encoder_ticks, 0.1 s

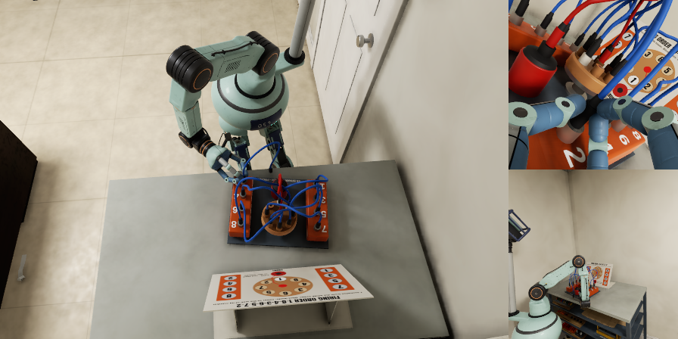R joints 68 51 129 92 97 -101, 321 -239 99, 94 35 -1, 34 -93 14, 8, tips 0 -17 145, 9 8 144, -3 7 142. Torso joints 272. Base. Camera 875 -464 1213, -44 22 -87, 45 89 0
2818,2625,3518,3094,3151,901,8,0,-17,145,9,8,144,-3,7,142,272,0,0,2048

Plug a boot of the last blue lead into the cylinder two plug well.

2817,2626,3517,3095,3148,898,15,0,-21,145,13,10,144,-7,10,142,272,0,0,2048
